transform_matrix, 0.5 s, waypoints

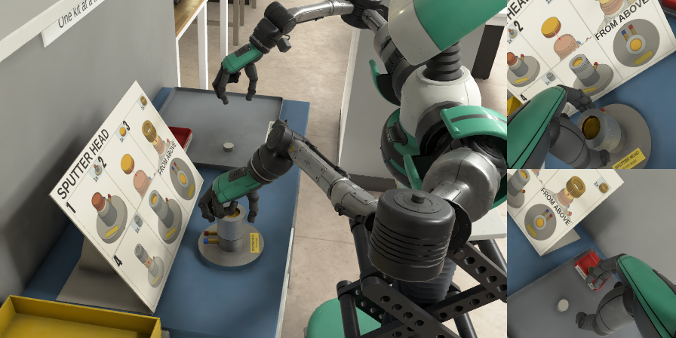R 469 -229 1020, 1 0 -100, 96 26 1, 46, tips 15 17 125, 24 77 125, 7 77 125, -10 41 66, -21 39 60. L 460 142 943, 0 -2 -100, -100 6 0, 65, tips 15 -7 125, 23 -87 126, 6 -87 125, -10 -40 66, -21 -39 60. Base. Camera 417 956 1643, 0 -81 -58, -100 -3 3
right matrix: -0.264 0.964 0.010 0.469 0.964 0.264 -0.003 -0.229 -0.006 0.009 -1.000 1.020; gripper: 0.046; thumb: 0.015 0.017 0.125; index: 0.024 0.077 0.125; middle: 0.007 0.077 0.125; ring: -0.010 0.041 0.066; little: -0.021 0.039 0.060
left matrix: -0.060 -0.998 0.000 0.460 -0.998 0.060 -0.017 0.142 0.017 -0.001 -1.000 0.943; gripper: 0.065; thumb: 0.015 -0.007 0.125; index: 0.023 -0.087 0.126; middle: 0.006 -0.087 0.125; ring: -0.010 -0.040 0.066; little: -0.021 -0.039 0.060
base: 0.000 0.000 0.000

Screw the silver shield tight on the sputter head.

right matrix: -0.264 0.964 0.010 0.469 0.964 0.264 -0.002 -0.229 -0.005 0.009 -1.000 1.020; thumb: 0.015 0.016 0.125; middle: 0.006 0.077 0.125
left matrix: 0.813 -0.582 0.009 0.460 -0.582 -0.813 -0.008 0.142 0.012 0.002 -1.000 0.944; gripper: 0.058; thumb: 0.015 -0.012 0.125; index: 0.023 -0.082 0.126; middle: 0.006 -0.081 0.125
